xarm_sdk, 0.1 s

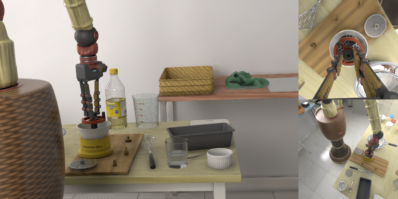R 637 123 183, 0 0 -100, -97 24 0, 27. Base. Camera -827 -961 595, 85 49 -21, 49 -87 -6
arm.set_servo_cartesian([636.9, 123.1, 183.0, -179.9, 0.0, -104.0])
arm.set_gripper_position(176)
base.move(0.0, 0.0, 0.0)

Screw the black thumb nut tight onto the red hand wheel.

arm.set_servo_cartesian([635.6, 122.3, 183.1, -179.9, -0.1, -132.5])
arm.set_gripper_position(156)
base.move(0.0, -0.1, 0.0)
